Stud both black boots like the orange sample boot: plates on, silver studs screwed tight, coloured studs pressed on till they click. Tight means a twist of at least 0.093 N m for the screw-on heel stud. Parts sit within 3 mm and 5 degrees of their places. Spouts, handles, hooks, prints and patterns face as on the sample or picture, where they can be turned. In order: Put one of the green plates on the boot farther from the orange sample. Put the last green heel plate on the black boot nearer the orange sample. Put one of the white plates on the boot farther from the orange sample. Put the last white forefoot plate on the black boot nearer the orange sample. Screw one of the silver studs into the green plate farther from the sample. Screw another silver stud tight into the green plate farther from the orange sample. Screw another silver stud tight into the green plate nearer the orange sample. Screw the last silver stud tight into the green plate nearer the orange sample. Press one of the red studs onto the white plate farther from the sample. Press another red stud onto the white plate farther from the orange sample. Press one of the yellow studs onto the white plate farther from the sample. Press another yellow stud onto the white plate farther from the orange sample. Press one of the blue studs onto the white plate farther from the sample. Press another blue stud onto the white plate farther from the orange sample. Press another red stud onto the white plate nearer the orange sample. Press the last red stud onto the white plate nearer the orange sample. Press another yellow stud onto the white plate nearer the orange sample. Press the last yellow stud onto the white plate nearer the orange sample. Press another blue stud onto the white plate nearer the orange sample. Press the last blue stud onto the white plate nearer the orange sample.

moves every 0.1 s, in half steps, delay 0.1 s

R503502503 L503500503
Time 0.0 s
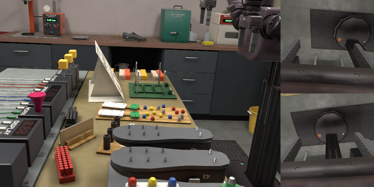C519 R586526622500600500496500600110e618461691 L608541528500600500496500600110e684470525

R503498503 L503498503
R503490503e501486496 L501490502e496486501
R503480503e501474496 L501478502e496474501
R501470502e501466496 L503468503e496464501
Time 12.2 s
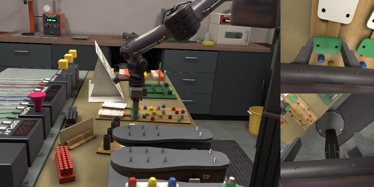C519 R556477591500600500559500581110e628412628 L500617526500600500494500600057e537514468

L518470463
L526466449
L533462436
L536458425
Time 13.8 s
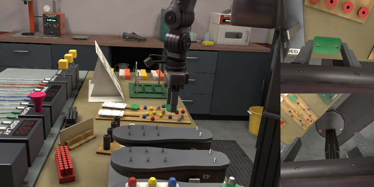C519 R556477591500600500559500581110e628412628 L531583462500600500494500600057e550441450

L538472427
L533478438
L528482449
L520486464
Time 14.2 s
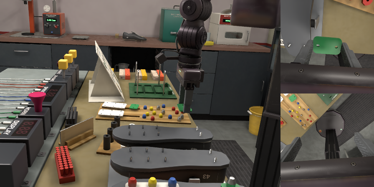C519 R557477591500600500559500581110e628412628 L538577446500600500494500600057e555433453

L514492479
L511498488
hold
hold
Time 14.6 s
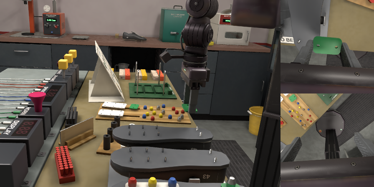C519 R556477591500600500559500581110e628412628 L540575442500600500494500600057e556431454

hold
hold
hold
L506502502
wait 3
L509502490
L513504481
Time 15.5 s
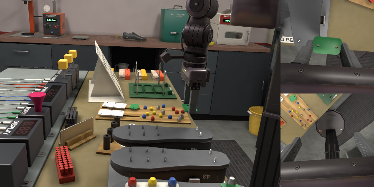C519 R556477591500600500559500581110e628412628 L540575442500600500494500600057e556431454

L515508473
L520512464
L521518458
L522522456
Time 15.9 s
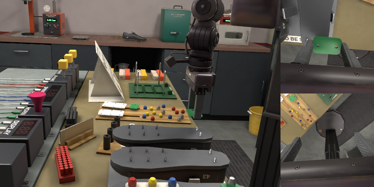C519 R556477591500600500559500581110e628412628 L543577435500600500494500600057e556433453

L517526465498500501500
L512528478
L508522492
L507512498
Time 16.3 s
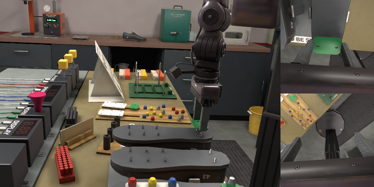C519 R556477591500600500559500581110e628412628 L546583428500600500494500600057e554439449

L504506499500498500500
hold
hold
hold
L506504500500502500500
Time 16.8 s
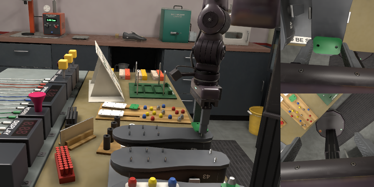C519 R556477591500600500559500581110e628412628 L546584428500600500493500600057e553440449

L506508500
L504512499500502500500
L504512501
L504516501
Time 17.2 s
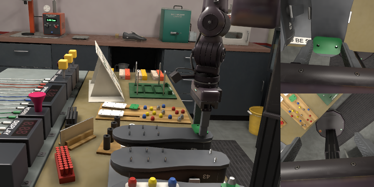C519 R556477591500600500559500581110e628412628 L546586428500600500494500600057e553442448

L504518501
L506512502
L504504499
hold
hold
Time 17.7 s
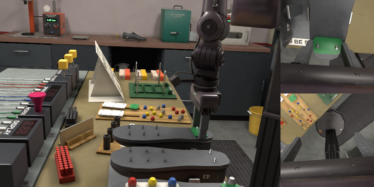C519 R557477591500600500559500581110e628412628 L546588428500600500494500600057e552444447

L504504501500500500511
hold
hold
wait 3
L506502502
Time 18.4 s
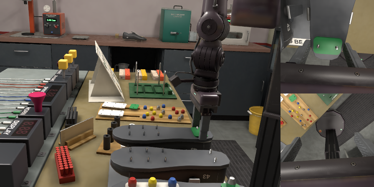C519 R556477591500600500559500581110e628412628 L546588428500600500494500600068e552444447

L506490502500502500500
L505476503
L502460509500504500500
L497450520500506500500e502462523
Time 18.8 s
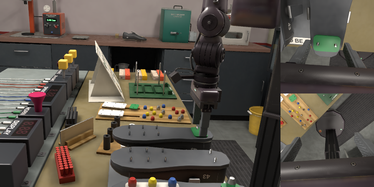C519 R556478591500600500559500581110e628412628 L546584429500600500495500600068e553442448

L485462548
L476484576500504500500
L470502589500506500500
L469514595500506500500
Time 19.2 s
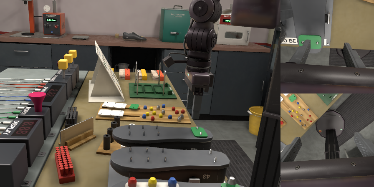C519 R557477591500600500559500581110e628412628 L541578442500600500499500600068e554433453

L468522597
L469524595499504502500
L470526598500506500500
L470526598500506500500
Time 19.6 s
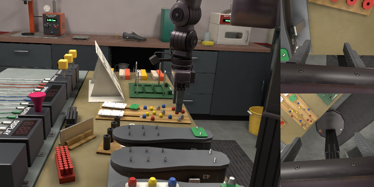C519 R556477591500600500559500581110e628412628 L533582463500600500503500600068e552438451

L468526597
L469528595500504500500
L469528595500506500500
L469528593
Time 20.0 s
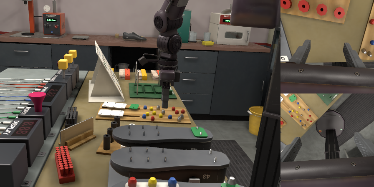C519 R556477591500600500559500581110e628412628 L525588485500600500506500600068e546453447

L469528593500504500500
L469530595500506500500
L469530593499506502500
L471530594499504502500
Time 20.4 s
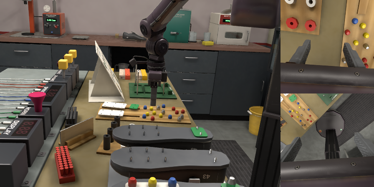C519 R556477591500600500559500581110e628412628 L516595506500600500510500600068e542480447

L471530596500504500500
L470530598500506500500
L471532596
L471532594499504502500
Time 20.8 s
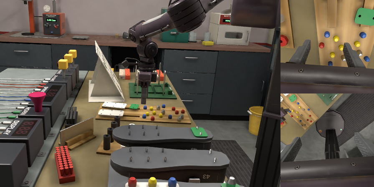C519 R556477591500600500559500581110e628412628 L508601527500600500513500599068e538507460

L473530586499506502500
L479528573500506500500
L485524558500504500500
L489522543499504502500
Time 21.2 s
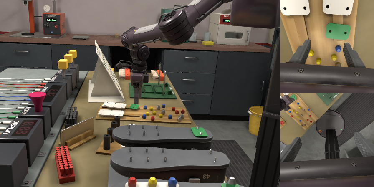C519 R556477591500600500559500581110e628412628 L502608545501600500517500599068e534519478

L493518527
L498512514502502501500
L501506504
hold
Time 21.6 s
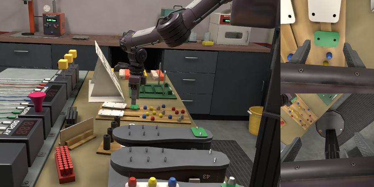C519 R556477591500600500559500581110e628412628 L500612551500600500519500598068e533522486

hold
hold
L502506501
L502514501
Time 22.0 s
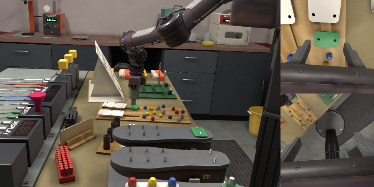C519 R556477591500600500559500581110e628412628 L500612550500600500519500598068e533522486

L502522499499498502500
L502526499
L502520499
L504512501500500500500
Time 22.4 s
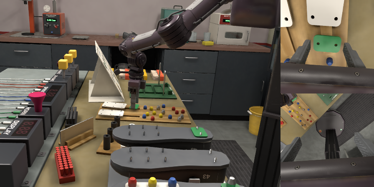C519 R556477591500600500559500581110e628412628 L499617550500600500518500598068e534523487

hold
hold
hold
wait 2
L502498499
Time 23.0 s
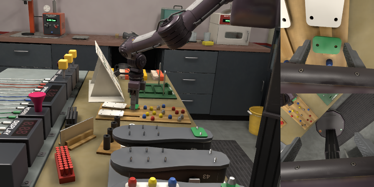C519 R556477591500600500559500581110e628412628 L499618551500600500518500598068e534523488

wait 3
L504500499500500500485
hold
hold
L504498499
hold
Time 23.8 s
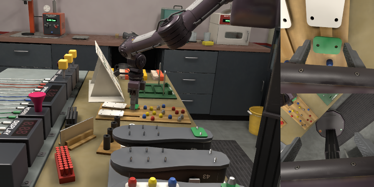C519 R556477591500600500559500581110e628412628 L499618550500600500518500598068e534523487

hold
L505494495
L507486487500498500495
L512476476
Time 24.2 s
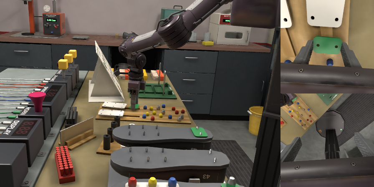C519 R556477591500600500559500581110e628412628 L499617550500600500518500598057e534523487

L516470461500496500500
L521466443
L526462426500496500500e502462438
L531460415498496499500
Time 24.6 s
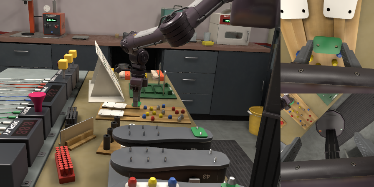C519 R556477591500600500559500581110e628412628 L502611542500600500516500599057e535519477

L532462409498496499500
L533464407500496500500
L533466405500496500500
L532466403500496500500
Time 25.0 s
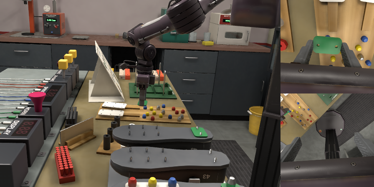C519 R556477591500600500559500581110e628412628 L508602522500600500513500599057e539505458

L532468403500496500500
L532470401500496500500
L532472401500496500500
L532472401500496500500
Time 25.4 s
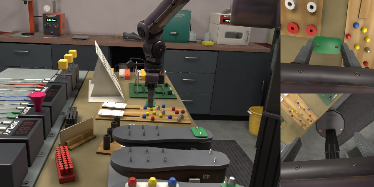C519 R556477591500600500559500581110e628412628 L516595500500600500510500600057e542478447

L532472401499496502500e512402509
L530474400499496502500
L532478401500496500500
L535480400
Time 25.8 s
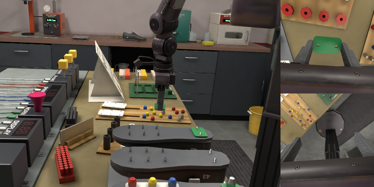C519 R556477591500600500559500581110e628412628 L522589478500600500506500600057e545452449

L535480400500498500500
L535482400500496500500
L535484400499496502500
L535486400499496502500
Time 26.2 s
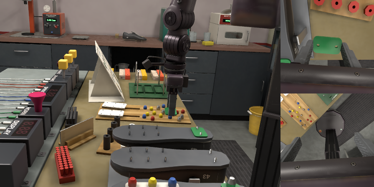C519 R556477591500600500559500581110e628412628 L529584455500600500504500600057e549440452

L535486398500496500500
L535488398500496500500
L535492398498496499500
L537494400498496499500
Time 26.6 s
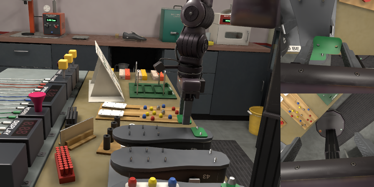C519 R556477591500600500559500581110e628412628 L537581433500600500500500600057e551438452

L537496400500496500500
L534500403500496500500
L531504415
L527508429498496501500
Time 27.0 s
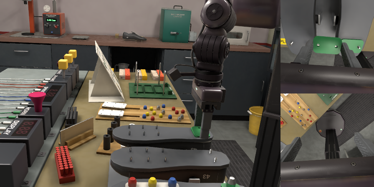C519 R556477591500600500559500581110e628412628 L544580410500600500497500600057e551443448

L521510443499496502500
L516512463500498500500
L511512480498498499500
L506510491
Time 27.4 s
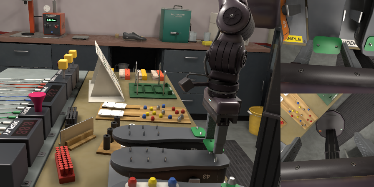C519 R557477591500600500559500581110e628412628 L548582397500600500495500600057e552450445

hold
hold
hold
L504502499502500501500
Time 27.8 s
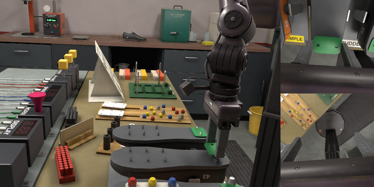C519 R556478591500600500559500581110e628412628 L548583396500600499494501600057e552451444

hold
hold
L504506501
L502512501
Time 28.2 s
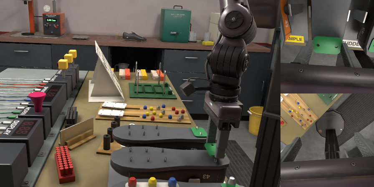C519 R556477591500600500559500581110e628412628 L548583396500600500494500600057e552452444

L502514501
L502512499
L504516499
L504518501
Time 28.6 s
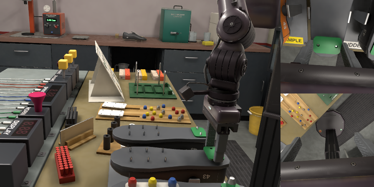C519 R556477591500600500559500581110e628412628 L548586396500600500494500600057e551454444

L504512501
hold
hold
L504504501500500500511
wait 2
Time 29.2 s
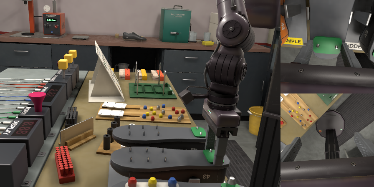C519 R557477591500600500559500581110e628412628 L548588396500600500494500600057e551456443

hold
hold
hold
L504494499
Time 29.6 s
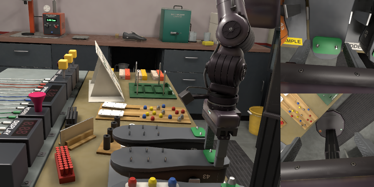C519 R556477591500600500559500581110e628412628 L548588396500600500494500600068e551456443

L504482501
L501466504500500500504
L499454512500502500500
L489454532e494458521
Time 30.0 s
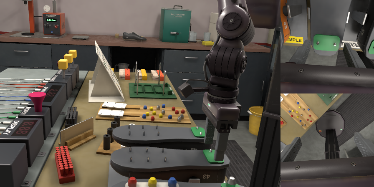C519 R556477591500600500559500581110e628412628 L547583397500600500494500600068e552452444

L474468559500502500500
L461486579
L454498587500502500500
L454508589
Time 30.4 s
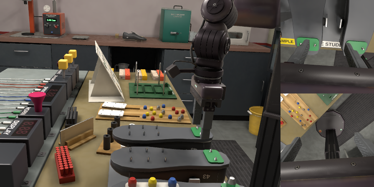C519 R557477591500600500559500581110e628412628 L540577411500600500495500600072e551441450

L456514590500502500500
L455516592
L455516592500502500500
L456518590
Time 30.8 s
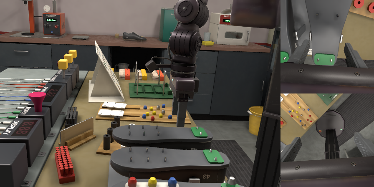C519 R556477591500600500559500581110e628412628 L528579431500600499497501600072e550437453

L456520590502502501500e476532498
L453520591
L456520590500502500500
L456522590
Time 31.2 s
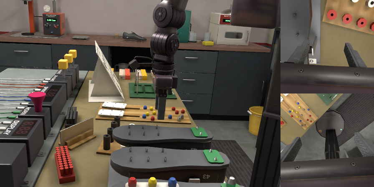C519 R556477591500600500559500581110e628412628 L517584451500600500498500600072e547441453

L456522590500504500500
L456520588
L456522588499502502500
L456524588499502502500
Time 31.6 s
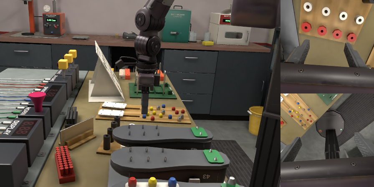C519 R556477591500600500559500581110e628412628 L506589471500600500500500600072e544452450

L456522588
L455520585
L457522586
L459526586500502500500
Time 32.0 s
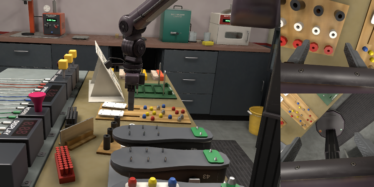C519 R556477591500600500559500581110e628412628 L494594491500600500500500600072e542478447

L458526590500504500500
L457528592
L459530593499502502500
L463532585499504502500
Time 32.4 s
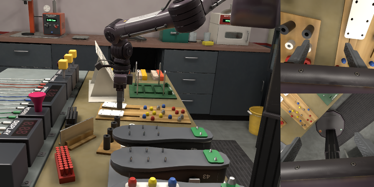C519 R556477591500600500559500581110e628412628 L484600510501600500502500600072e539507459

L466532574
L475530557
L483530541499502502500
L491526527
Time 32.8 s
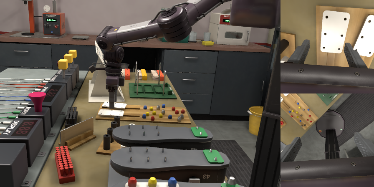C519 R556477591500600500559500581110e628412628 L476608526501600500504500600072e533516478

L497518512
L503510503
L504502499
hold
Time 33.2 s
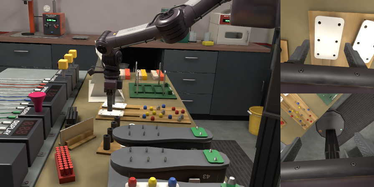C519 R556477591500600500559500581110e628412628 L474611528500600500505500600072e532518483

hold
L506506502
L508516502
L508522502
L506526500
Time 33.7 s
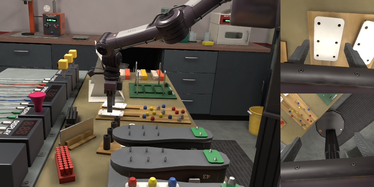C519 R556477591500600500559500581110e628412628 L474613529500600500505500600072e532519484

L506520500
L507510498
hold
L506500500
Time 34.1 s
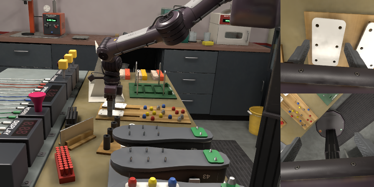C519 R556477591500600500559500581110e628412628 L474618529500600500505500600072e532520486

hold
L506498500
L506498500500500500484
hold
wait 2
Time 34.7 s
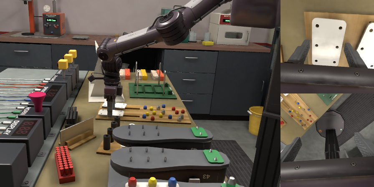C519 R556477591500600500559500581110e628412628 L474618529500600500505500600072e532520486

hold
hold
L507496498500500500494
L508488494
L510476486
